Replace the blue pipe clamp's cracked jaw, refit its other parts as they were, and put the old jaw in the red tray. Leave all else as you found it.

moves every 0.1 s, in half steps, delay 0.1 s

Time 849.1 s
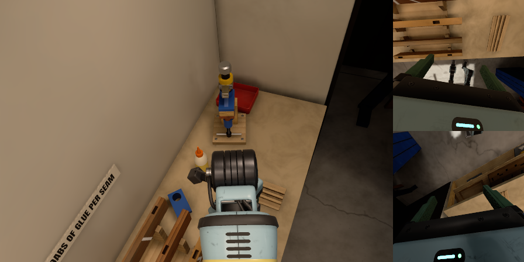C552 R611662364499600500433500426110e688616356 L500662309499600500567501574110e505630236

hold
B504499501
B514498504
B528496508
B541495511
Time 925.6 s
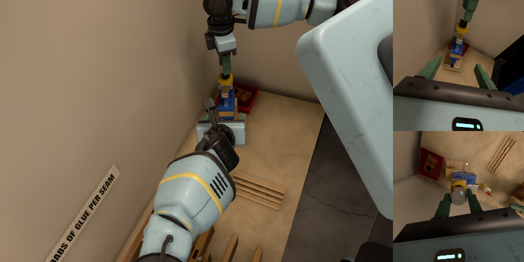C552 R501649422500600499494499400037e574604402 L496655380508550586600500491080e472604262

R496502502503614500500
R496502502503616500500e501490496
R496502502504616501500
R496502502504616501500
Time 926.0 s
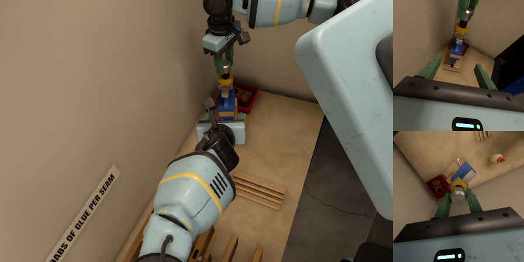C552 R501649422500600499420499440037e574603401 L496655380508550586600500491080e472604262

R496502502503614500500
R496502502503614500500e496492495
R496502502503614500500
R496502502503616500500
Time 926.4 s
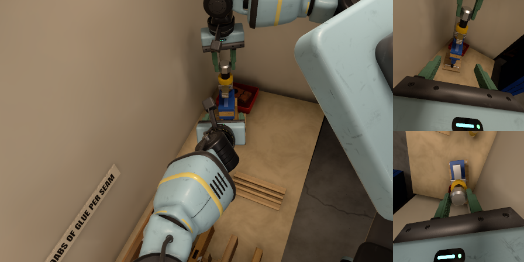C552 R501649422500600500401500510037e574602401 L497655380508550586600500491080e472604262

R496502502503616500500e495490494
R496502502503616500500
R496502502503614500500
R496502502502608501500e498490496
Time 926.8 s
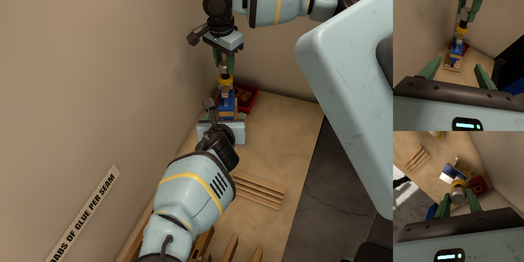C552 R501649422500600500444500583037e574601400 L496655380508550586600500491080e472604262

R497502500502566501500
R497502500502524501500
hold
hold
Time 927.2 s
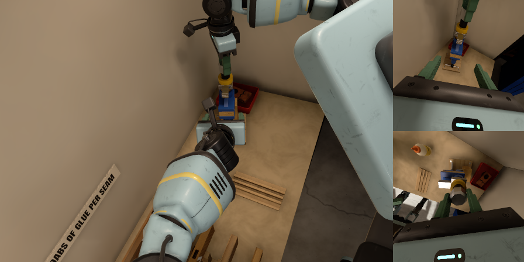C552 R501649422500600500481500598037e574599400 L496655380508550586600500491080e472604262

R496502502500500500513
hold
hold
hold
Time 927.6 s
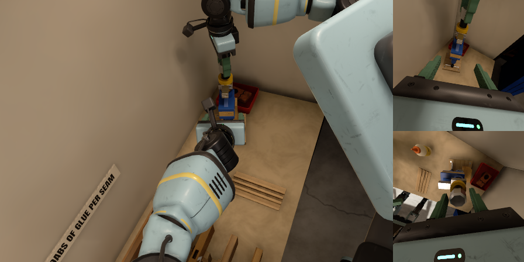C552 R500650422500600499481501598050e573600400 L496655380508550586600500491080e472604262

R503498500502492501500
R500500500500450500500
R499500502500406500500
R500502500500388500500
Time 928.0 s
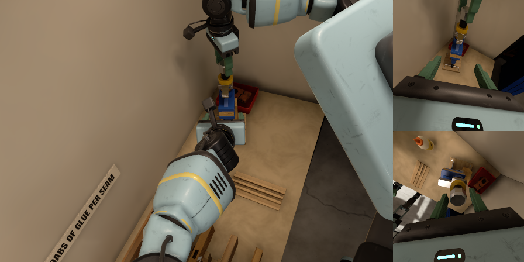C552 R500650422500600500446500584050e574601400 L496655380508550586600500491080e472604262

R502500501498384499500e500506503
R500500500498382499500
R498498499498382499500e498502499
R500500500498382499500
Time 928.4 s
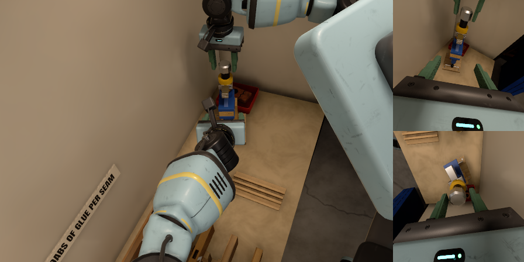C552 R501649422500600500403500522050e574602401 L496655380508550586600500491080e472604262

R500500500500382500500
R500500500500386500500e503502502
R500500500498388499500
R500500500498388499500
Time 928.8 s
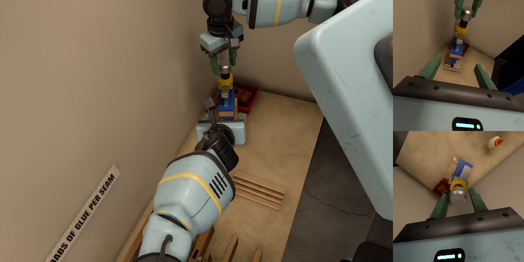C552 R501649422500600501421500439050e574603401 L496655380508550586600500491080e472604262

R500502500498388499500
R500498500498388499500e501500498
R500500500498388499500
R500500500500388500500
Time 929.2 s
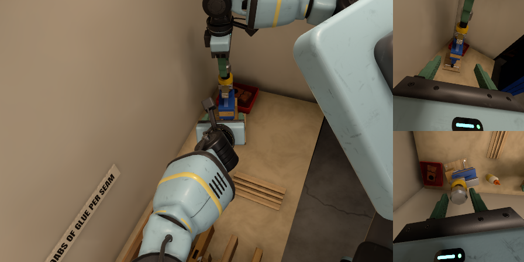C552 R501649422500600500505500400050e574604401 L496655380508550586600500491080e472604262

R500500500500388500500
R500500500498388499500e501500498
R500500500498388499500
R498498499500388500500
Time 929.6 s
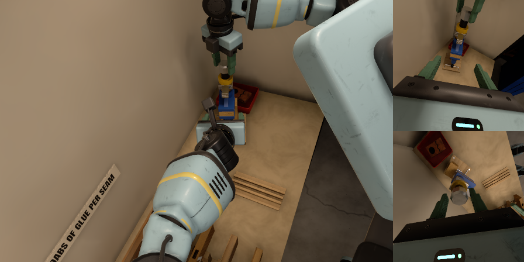C552 R501649422500600500572500430050e574605402 L496655380508550586600500491080e472604262

R500500500500388500500
R500500500498388499500e501502498
R500500500498388499500
R500500500500406500476
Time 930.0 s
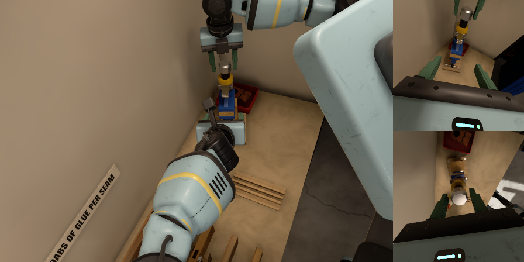C552 R501649422500600500600500509050e573606402 L496655380508550586600500491080e472604262

R500502500500450500500
hold
hold
R497500500500518500500
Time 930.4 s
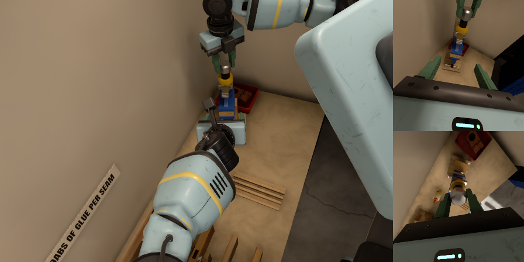C552 R501649422501600500591499541037e574607402 L496655380508550586600500491080e472604262

R497500500500562500500e498492496
R497500500502598501500
R496500499502612501500
R496500499502616501500e501496498
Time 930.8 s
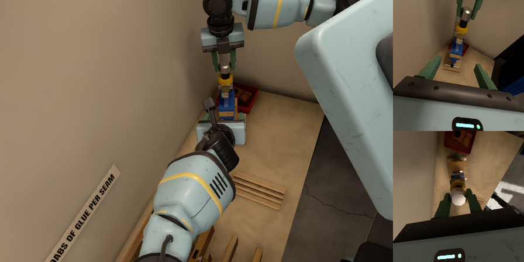C552 R501649422501600500598499480037e574606402 L496655380508550586600500491080e472604262

R496500499502614501500
R496500499502614501500
R494500501502614501500e502492497
R494500501502614501500
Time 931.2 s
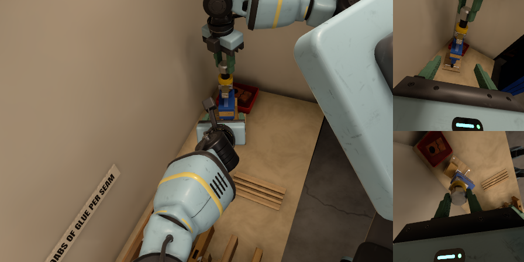C552 R501649422501600499558499419037e574606402 L497655380508550586600500491080e472604262

R494500501503616502500
R494500501503616502500e500494500
R494502501502616501500
R494502501504614501500e498490496
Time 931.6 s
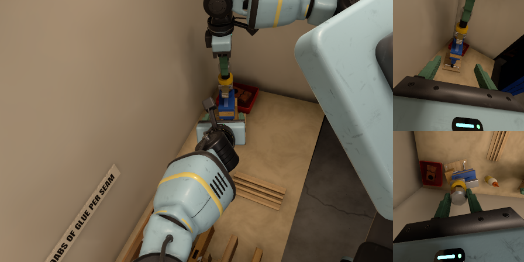C552 R501649422500600499466499406037e574605402 L496655380508550586600500491080e472604262

R494502501504614501500
R496502502503614500500
R496502502503616500500e501492496
R495502504503618500500
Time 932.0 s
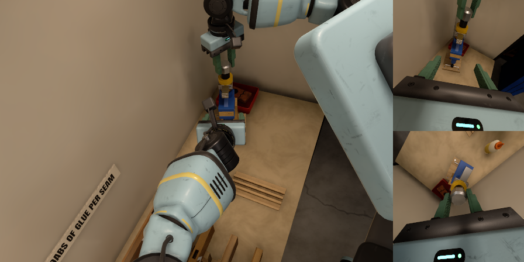C552 R501649422500600499407499464037e575603402 L496655380508550586600500491080e472604262

R496502502503620500500
R496502502503620500500e496490495
R498502503503620500500
R498502503503622500500
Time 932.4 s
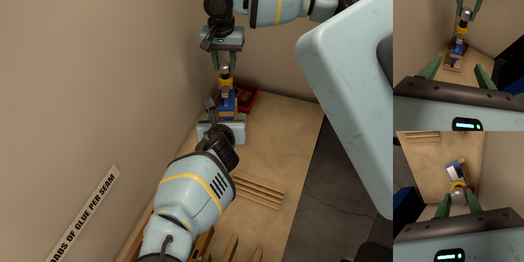C552 R501649422499600500408500540037e575602401 L496655380508550586600500491080e472604262

R498502503501622498500e496490492
R498502503503620500500
R498502503503590500500
R499502502501542498500
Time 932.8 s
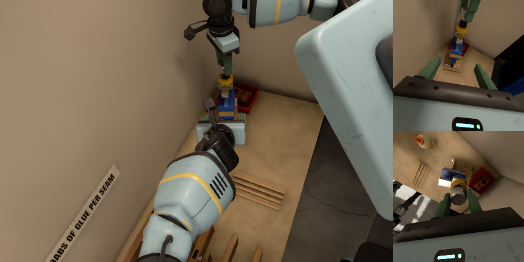C552 R501650422500600500471500596037e574600400 L496655380508550586600500491080e472604262

hold
hold
R499502502502500501513
hold
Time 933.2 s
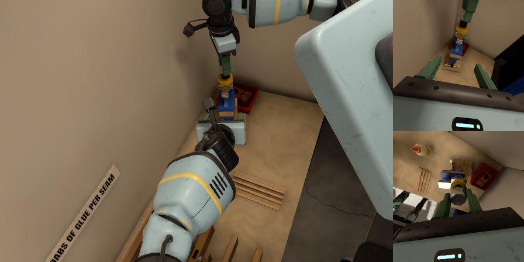C552 R501650422500600500481500598043e574600400 L496655380508550586600500491080e472604262

hold
hold
R500500500500490500500
R500500500498446499500
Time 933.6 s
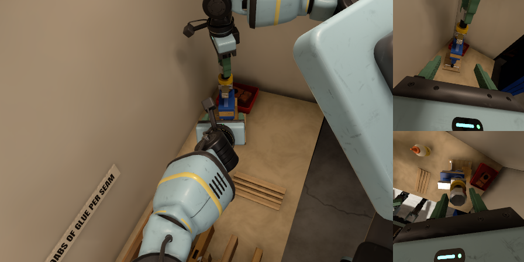C552 R501650422500600500478500597050e574600400 L496655380508550586600500491080e472604262

R500500500498404499500
R500500500500386500500e500502503
R500500500500382500500
R500500500498382499500
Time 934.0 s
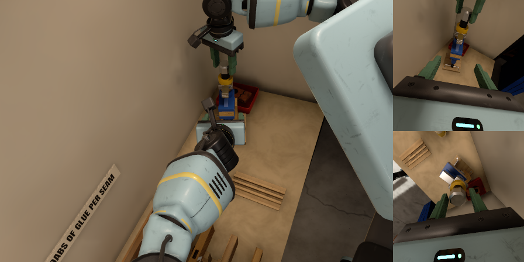C552 R501649422500600501415499552050e574601401 L496655380508550586600500491080e472604262

R500502500498382499500e499506502
R499500502500382500500
R500498500500382500500
R500500500498384499500e494506501
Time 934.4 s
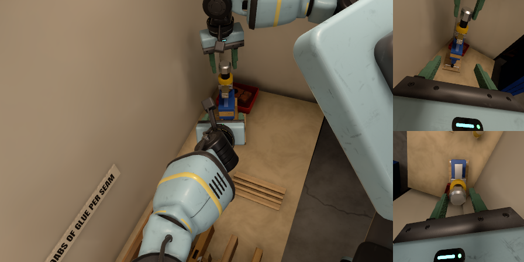C552 R501650422500600501403500476050e574602401 L496655380508550586600500491080e472604262

R500500500498386499500
R498500499498388499500
R500500500498390499500e498502499
R500500500500388500500
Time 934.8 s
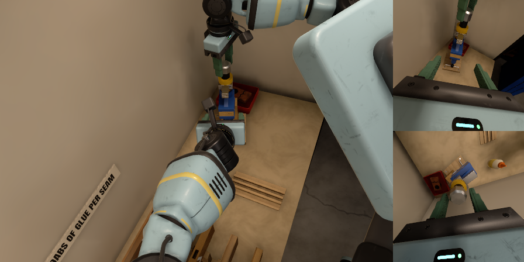C552 R501650422500600500465500406050e574604402 L496655380508550586600500491080e472604262

R500498500500388500500
R500500500498388499500
R500500500498388499500e498500499
R500500500500388500500
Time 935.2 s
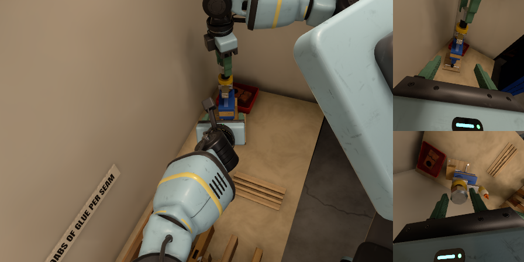C552 R501650422500600500538500408050e574606402 L496655380508550586600500491080e472604262

R500498500500388500500
R500502500498388499500
R500500500498388499500e498500499
R500500500500388500500
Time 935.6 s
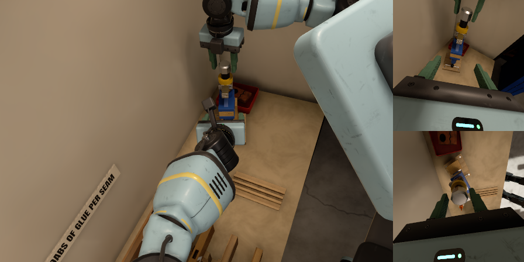C552 R501650422500600500595500468050e574606402 L496655380508550586600500491080e472604262

R500498500500388500500
R500500500498410499476
R500502500500454500500
hold
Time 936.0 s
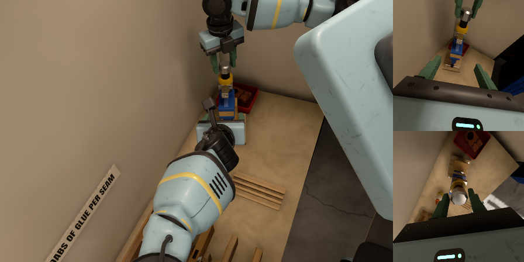C552 R501650422501600500592499539038e573607402 L496655380508550586600500491080e472604262

hold
R498500499500522500500e500490497
R498500499500566500500
R497500498500600500500 L500500500
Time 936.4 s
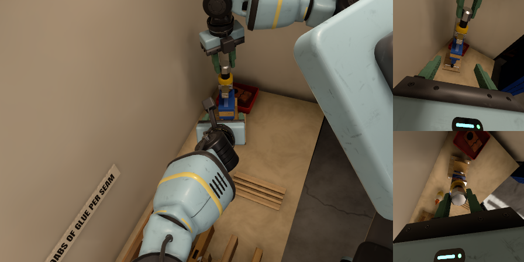C552 R501650422500600500598500519037e574606402 L496655380508550586600500491080e472604262

R497500498502612501500
R496502499502614501500e501496498
R496502499502614501500
R496502499502614501500
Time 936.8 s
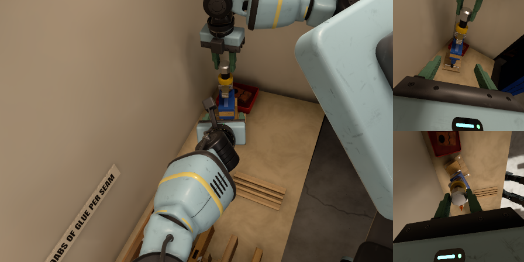C552 R501650422501600500579499439037e574606402 L497655380508550586600500491080e472604262

R494502498502614501500e500492497
R493502500502612501500
R493502500503614502500
R493502500503614502500
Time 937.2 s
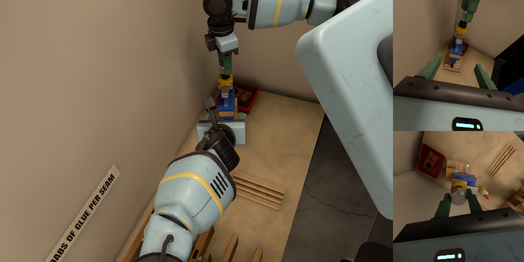C552 R502650422501600499517499401037e574605402 L497655380508550586600500491080e472604262

R494502501503614502500e500494500
R493502503503614502500
R493502503503612502500e500490497
R493502503503614502500
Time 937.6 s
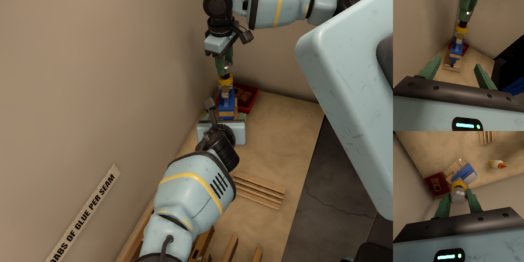C552 R501650422501600499437500423037e574604402 L497655380508550586600500491080e472604262

R495502504503616502500
R495502504502618501500e502492497
R495502504503620500500
R495502504503620500500
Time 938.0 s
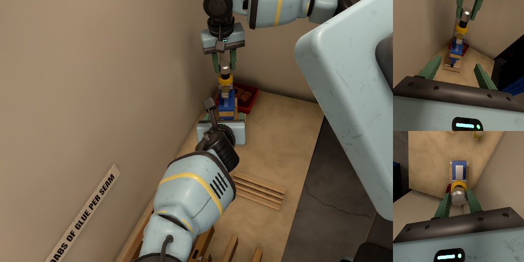C552 R501650422500600499400500499037e574603401 L497655380508550586600500491080e472604262

R498502503503618500500e498492496
R498502503503620500500
R498502503503620500500
R498502503503618500500e499492494
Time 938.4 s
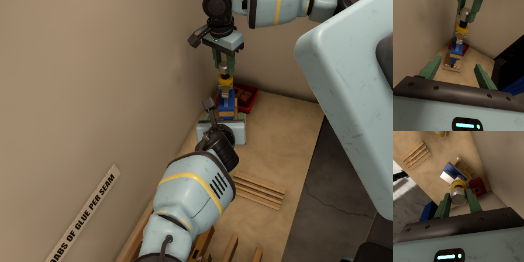C552 R501650422500600500446500584037e574601401 L496655380508550586600500491080e472604262

R498502503502584501500
R499502502502536501500
hold
hold
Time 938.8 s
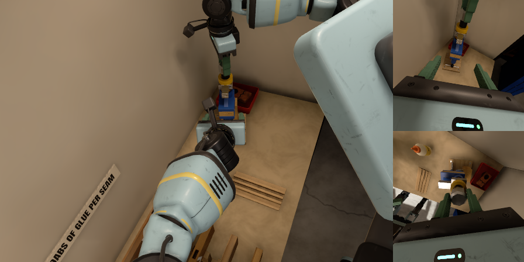C552 R501650422500600500481501598037e574600400 L496655380508550586600500491080e472604262

R499502502502500501513
hold
hold
hold
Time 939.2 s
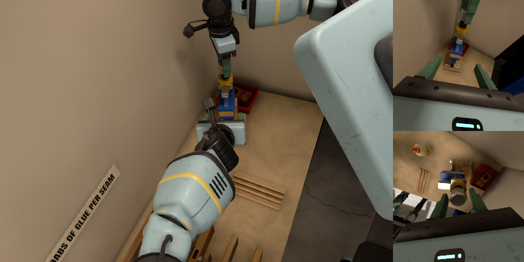C552 R501650422500600500481500598050e574600400 L496655380508550586600500491080e472604262

hold
R500500500500466500500
R500500500498420499500
R499500502498394499500e497508500
R500500500498388499500
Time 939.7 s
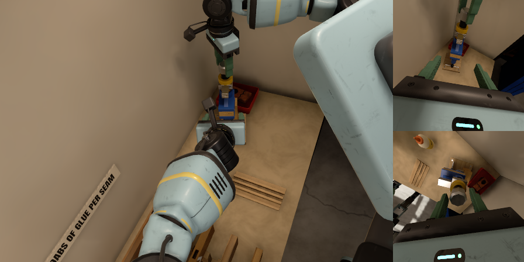C552 R501650422500600500453500589050e574601401 L496655380508550586600500491080e472604262

R500500500500388500500
R500502500500388500500e500502503
R500500500498388499500
R498498499498386499500
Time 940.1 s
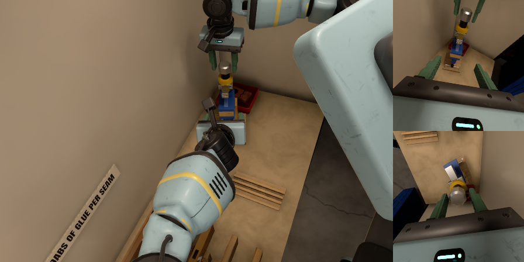C552 R501650422500600500401500513050e574603401 L496655380508550586600500491080e472604262

R500500500498386499500e497504500
R500500500500388500500
R500500500499388502500
R500502500498388499500
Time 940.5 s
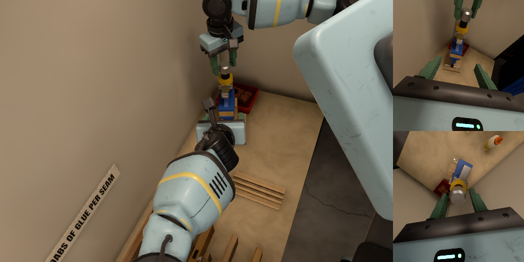C552 R501650422499600500426500433050e574604402 L496655380508550586600500491080e472604262

R500500500498388499500e496504499
R498500499498386499500
R500498500500386500500e500500500
R500500500500386500500
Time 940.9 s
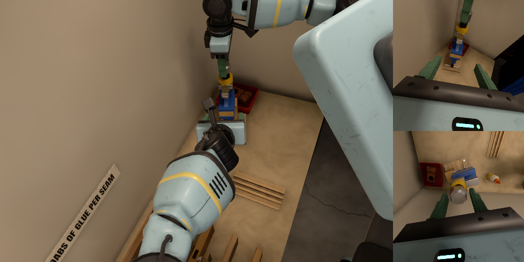C552 R500650422500600500503500400050e574605402 L496655380508550586600500491080e472604262

R502500501500388500500
R500504500498388499500e500504500
R499498502498388499500
R500498500500390500476
